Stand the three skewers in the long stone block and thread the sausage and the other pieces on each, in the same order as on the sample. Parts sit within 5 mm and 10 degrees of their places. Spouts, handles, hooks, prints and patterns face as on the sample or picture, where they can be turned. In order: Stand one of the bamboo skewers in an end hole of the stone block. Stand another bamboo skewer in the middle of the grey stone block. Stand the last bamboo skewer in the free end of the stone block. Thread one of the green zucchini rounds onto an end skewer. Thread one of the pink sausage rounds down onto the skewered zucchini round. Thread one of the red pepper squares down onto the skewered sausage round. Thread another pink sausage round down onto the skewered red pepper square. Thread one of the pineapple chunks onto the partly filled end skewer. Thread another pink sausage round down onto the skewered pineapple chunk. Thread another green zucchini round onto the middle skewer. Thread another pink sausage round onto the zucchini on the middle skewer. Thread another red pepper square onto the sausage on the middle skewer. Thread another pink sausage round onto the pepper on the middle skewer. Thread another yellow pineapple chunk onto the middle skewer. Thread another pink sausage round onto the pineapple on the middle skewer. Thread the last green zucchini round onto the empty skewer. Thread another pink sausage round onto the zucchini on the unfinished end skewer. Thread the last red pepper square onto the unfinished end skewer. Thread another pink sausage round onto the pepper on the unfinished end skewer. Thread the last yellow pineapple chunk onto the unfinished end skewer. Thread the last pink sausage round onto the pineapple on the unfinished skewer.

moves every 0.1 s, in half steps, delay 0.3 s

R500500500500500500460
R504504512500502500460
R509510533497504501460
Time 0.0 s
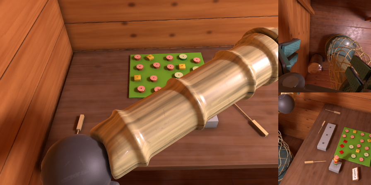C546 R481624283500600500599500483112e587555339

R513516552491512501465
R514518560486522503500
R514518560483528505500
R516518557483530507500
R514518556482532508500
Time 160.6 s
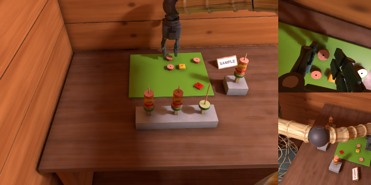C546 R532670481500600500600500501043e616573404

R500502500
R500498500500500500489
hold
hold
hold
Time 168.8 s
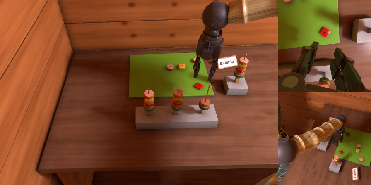C546 R559648421500600499590500456041e666550383

R504544525501528498500
R502540513501520498500
R500532506502510501500
R499516502
R500504500
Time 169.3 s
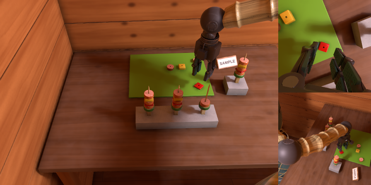C546 R561659430501600499574499432041e662554387

hold
hold
R498516495
R495534492
R494544494
R497544497
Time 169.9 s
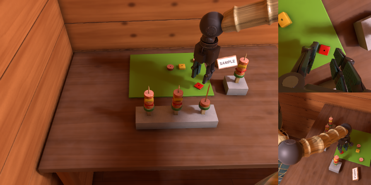C546 R561662430500600500573500431041e662555387

R501532498
R501520498
R498508499
R498502499
hold
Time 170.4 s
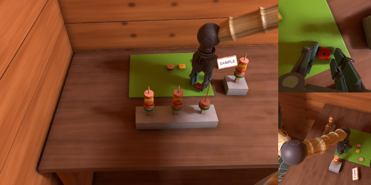C546 R560672429500600500573500431041e659559390

R500498500500500500482
hold
hold
R498500499
hold
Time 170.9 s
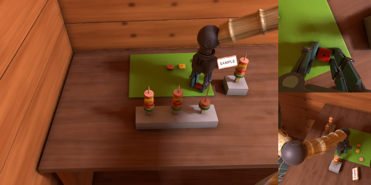C546 R560673429500600500573500431036e659559390

hold
R499488497
R499466497
R497444490500494500500
R496430475500482500500
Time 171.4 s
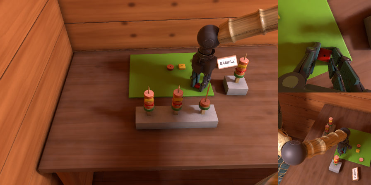C546 R560672429500600500573500431030e659559389

R496426463500474500500
R495430454499468497500
R492434450499464497500e519480483
R492436450498464499500
R494438447498464499500
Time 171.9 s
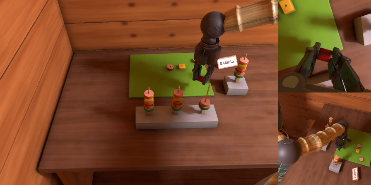C546 R559654422500600501584500446030e665551385

R492438444498464499500
R492440444500464500500
R492442444498464499500
R492444444498468499500
R492450444498472499500
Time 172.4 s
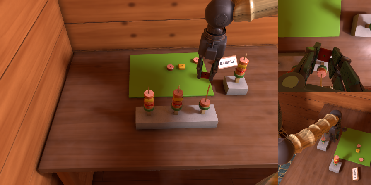C546 R557637407500600501598500478030e670546379

R491464448498478499500
R493484459
R495496473500496500500
hold
R499500497
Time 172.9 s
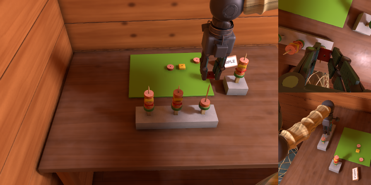C546 R556626393500600500600500500030e672541376

hold
hold
hold
R498500487
R498502476
R498502476
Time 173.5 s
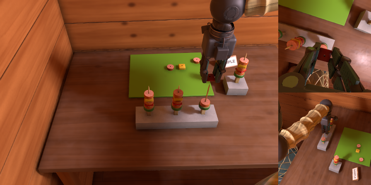C546 R555626392500600500600500501030e672541376

R498504482
R499508491
R499512497
R500514500
R500518500
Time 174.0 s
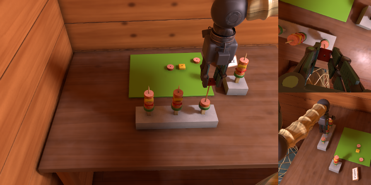C546 R555627387500600500600500501030e672540376

R498528499
R498544499
R500562500
R502572501e489532519
R501568498e489532519
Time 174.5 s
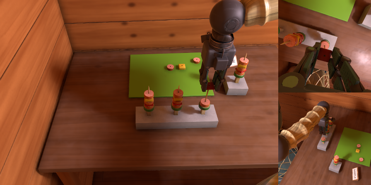C546 R555633387500600500600500501030e670542378

R501556498
R500540500
R500526500500500500510
R500514500500500500509
hold
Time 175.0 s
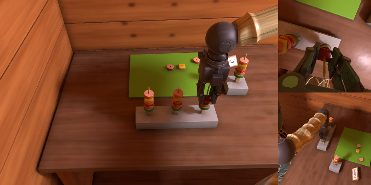C546 R555648387500600500600500501030e668548382

hold
R499500497
hold
hold
hold
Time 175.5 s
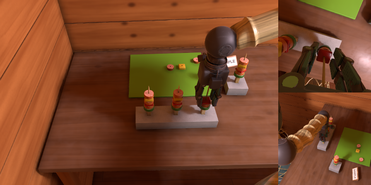C546 R555650387500600500600500501039e668549382

R500494530500500500504
R497490563
R489494583
R479500594
R470506600
R464510600e451512529
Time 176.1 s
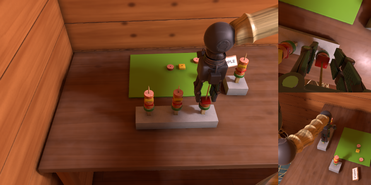C546 R555649396500600500600500501043e666549383

R461512601e444516531
R461512601e440514530
R461514603
R461514601
R460514600
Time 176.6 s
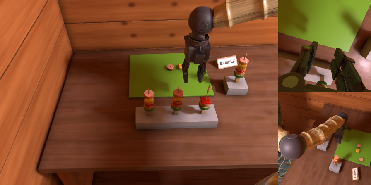C546 R546651424500600499600500501043e652552391

R460514598
R464516593
R469516580
R478518554
R487520529
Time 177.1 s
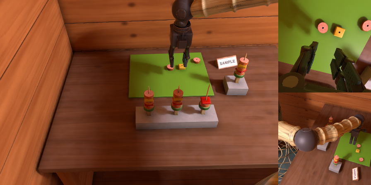C546 R536656452500600499600500501043e634558399

R493512512
hold
hold
R501498498
R501502498
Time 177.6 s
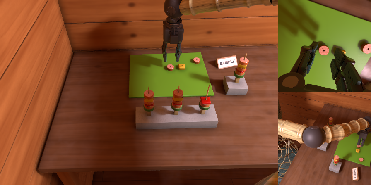C546 R532660463500600499600500501043e627562401

R500518500
R500536500
R500548500
R500548500
R498536499
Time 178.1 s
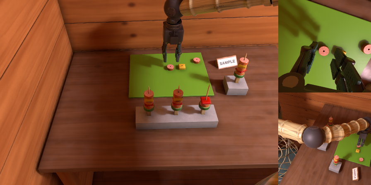C546 R532663463500600500600500501043e627564401

R498520499
R498508499
hold
hold
R501500498500500500489
